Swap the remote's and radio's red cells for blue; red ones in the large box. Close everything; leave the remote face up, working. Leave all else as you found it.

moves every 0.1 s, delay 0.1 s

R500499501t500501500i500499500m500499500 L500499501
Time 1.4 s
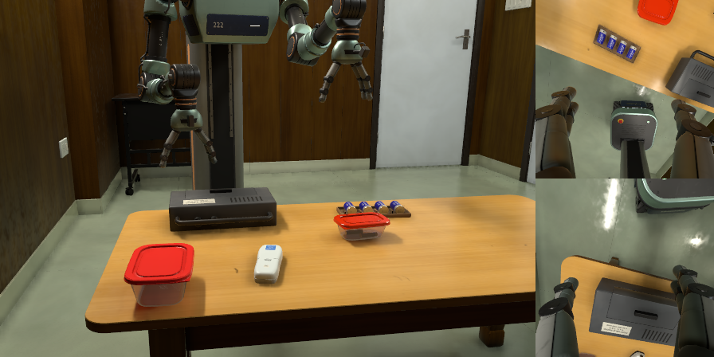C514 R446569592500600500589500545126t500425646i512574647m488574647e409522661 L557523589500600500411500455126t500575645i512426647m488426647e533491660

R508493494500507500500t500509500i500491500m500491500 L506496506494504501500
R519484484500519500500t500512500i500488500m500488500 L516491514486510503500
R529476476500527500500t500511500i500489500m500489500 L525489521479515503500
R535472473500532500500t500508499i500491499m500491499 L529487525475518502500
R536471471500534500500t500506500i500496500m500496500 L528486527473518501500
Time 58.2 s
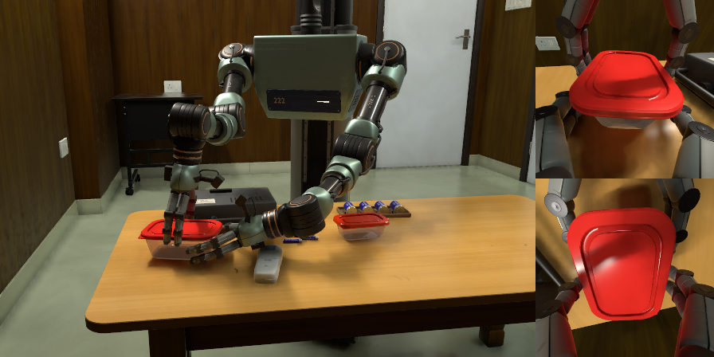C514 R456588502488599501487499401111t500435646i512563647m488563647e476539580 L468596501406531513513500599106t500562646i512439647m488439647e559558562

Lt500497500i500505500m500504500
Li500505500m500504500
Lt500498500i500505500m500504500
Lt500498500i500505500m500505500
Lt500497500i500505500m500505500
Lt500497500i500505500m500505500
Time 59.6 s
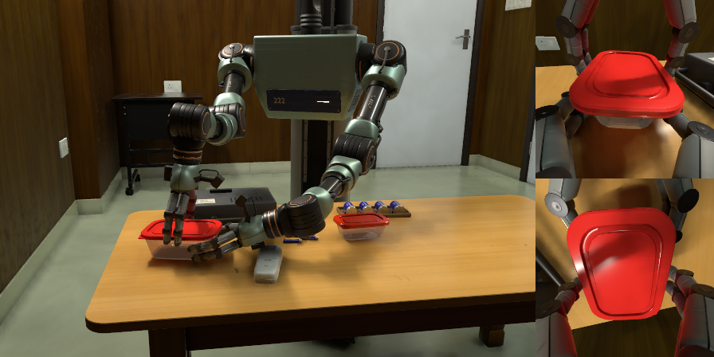C514 R456588502488599501487499401111t500435646i512563647m488563647e476539580 L468596501406531513513500599084t500552646i512449647m488453647e559558562

Lt500462493i500530497m500529495
Lm500530495
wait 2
R501496501t500521502i500481502m500484502
R501492501t500527502i500476502m500479502
R500490501t500528502i500475502m500478502
R500489501t500528502
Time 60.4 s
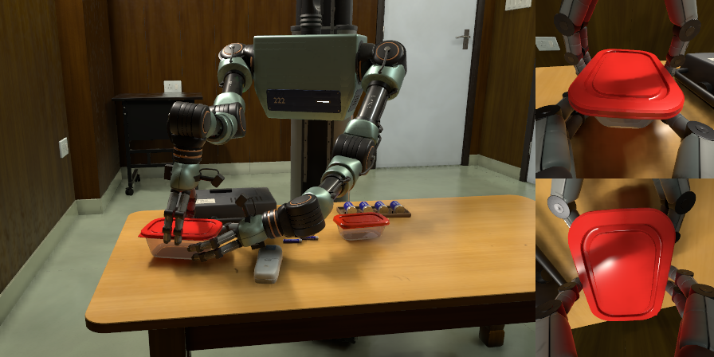C514 R457586502488599501487499401111t500435646i512563647m488563647e476539580 L468596501406531513513500599083t500551645i512449647m488453647e559558562

R500486501
R500483501
R501490501
hold
hold
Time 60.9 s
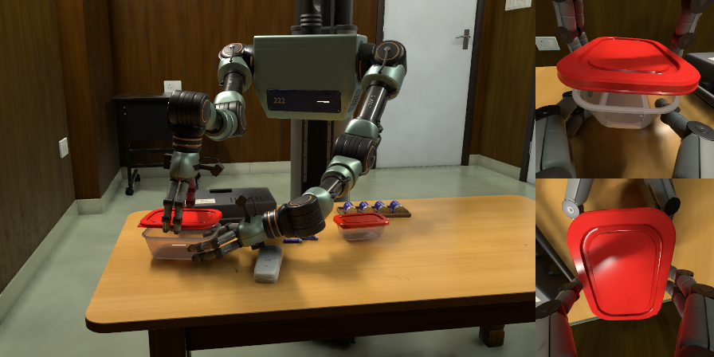C514 R457581502488599501487499401111t500435646i512562647m488563647e476538579 L468596501406531512513500599083t500551645i512449647m488453647e559558562

R500499501
L500498501
hold
hold
R499499501
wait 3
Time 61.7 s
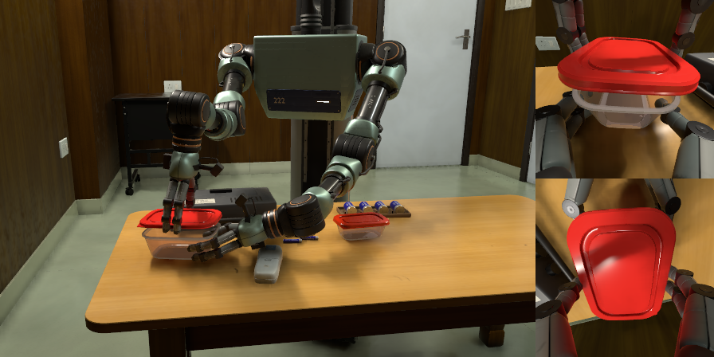C514 R456581502488599501487499401111t500435646i512562647m488563647e476538579 L468596501406531513513500599083t500551645i512449647m488453647e559558562

R500481501495504501500 Lt500481499i500515500m500515499
R501463502490509501500 Lt500499500i500500501m500500501
R501453502488512501500 Lt500501500i500499500m500499500
R501458502489511501500 Lt500502500i500498500m500498500
R500473502493508501500 Lt500503500i500497500m500497500
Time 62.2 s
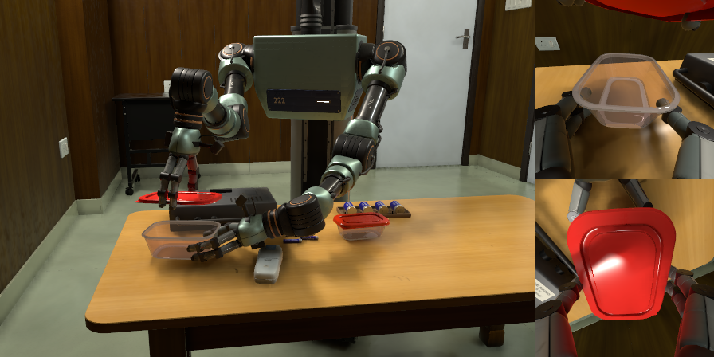C514 R456565502486598488473485405111t500435646i512562647m488563647e479540580 L468596501406531513513500599088t500554645i512446647m488451647e559558562

R500489502 Lt500508500i500493500m500491500
Lt500510500i500490500m500488500
Lt500507500i500493499m500491499
Lt500503500i500499499
L501498501i500501500m500499500
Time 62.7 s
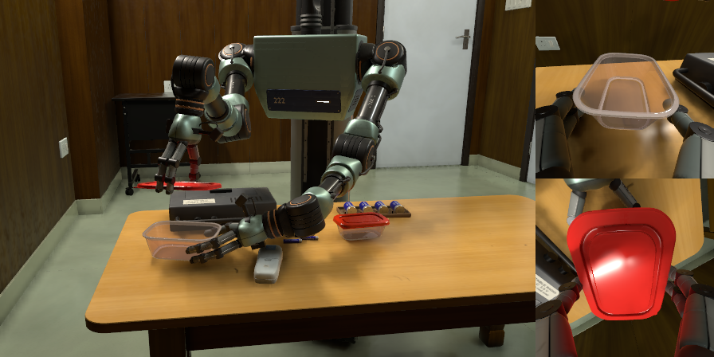C514 R456563503485598487470483406111t500435646i512562647m488563647e479540580 L468596501406531513513500599107t500563645i512438646m488439647e559558562

L505497500t500499500
L511496499
L520494498
L526493498
L530491497
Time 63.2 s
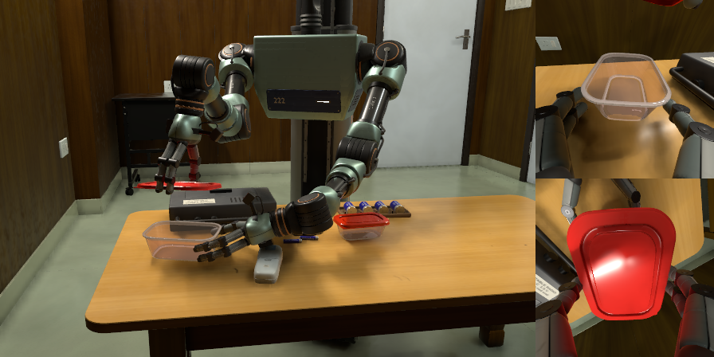C514 R456563503485598487470483406111t500435646i512562647m488563647e479540580 L475594500406531512513500599106t500562645i512438647m488439647e564562563

L531490497
L536488499500496497500
L542484500501492494500
L547480502502489492500
L551478502502488491500
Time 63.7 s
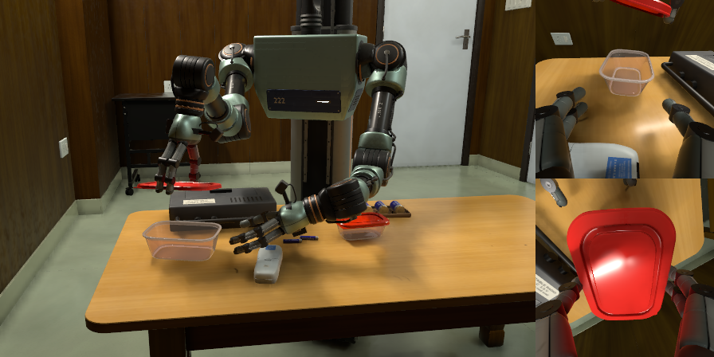C514 R456563503485598487470483406111t500435646i512562647m488563647e479540580 L495588498408538504503498600106t500562645i512439647m488439647e576570571

L554478502502486491500
L553477502501485492500
L553477502501485493500
L554477502501485494500
L554477502501484495500
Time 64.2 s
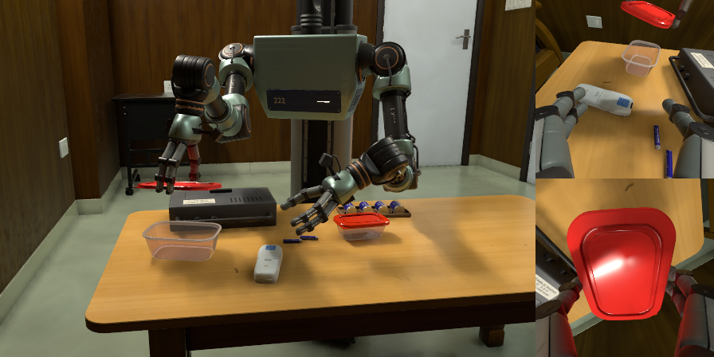C514 R456563503485598487470483406111t500435646i512562647m488563647e479540580 L523577499416551481477497597106t500562645i512439647m488439647e600575578

L554478502500484495500
L551478502499484496500
L551479502499484497500
L538483502499488498500
L518491502
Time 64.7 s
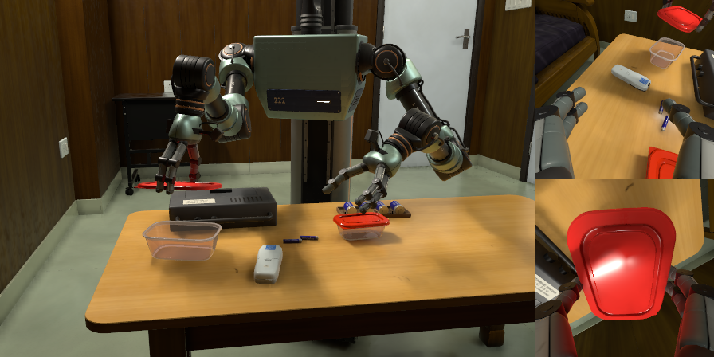C514 R457563503485598487470483406111t500435646i512562647m488563647e479540580 L548567499428556460451500587106t500562645i512439647m488439647e635562582

hold
hold
hold
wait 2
B495502507
B485505521
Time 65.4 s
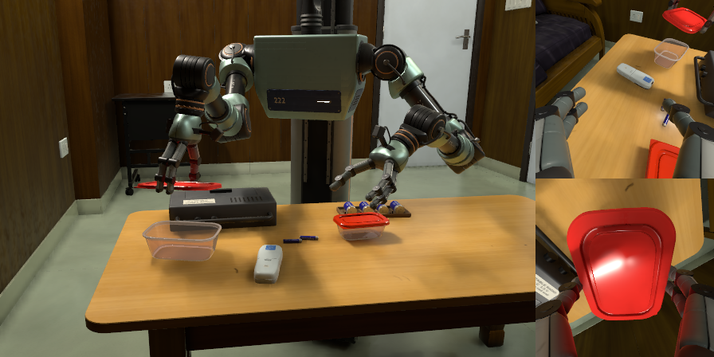C514 R457563502485598487470483406111t500435646i512562647m488563647e480540580 L549566499428556459451500587106t500562645i512439647m488439647e638561583

B473508536
B463511550
B454513562
B449515571
B445515575
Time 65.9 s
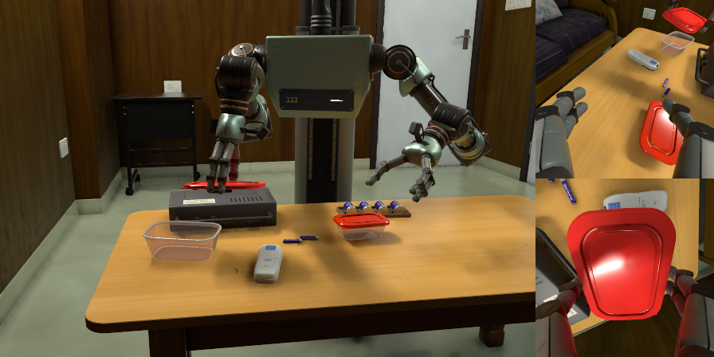C514 R491563505487598484486483403111t500435646i512562647m488563647e504540587 L583566516435556448438500578106t500562645i512439647m488439647e659560617

B443516579
B445515576
B448514572
B455512562
L499499500 B464510551
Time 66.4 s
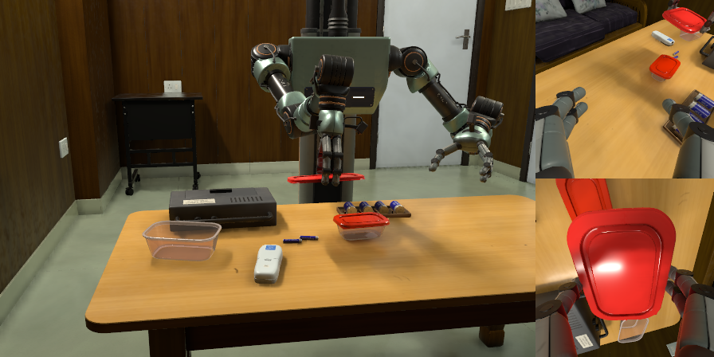C514 R545563521492598482512483402111t500435646i512562647m488563647e535540603 L631566556451556433419500559106t500562645i512439647m488439647e677561672

B474508537
B485505522
hold
hold
hold
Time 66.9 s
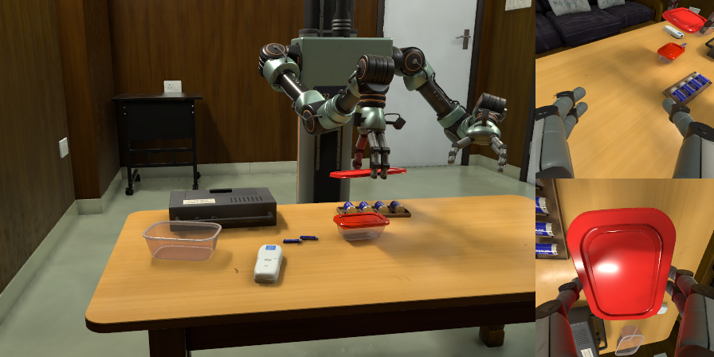C514 R562563530493598481521483404111t500435646i512562647m488563647e543540608 L644566572458556429414500551106t500562645i512439647m488439647e679561688

hold
hold
hold
hold
R498518500504500501500
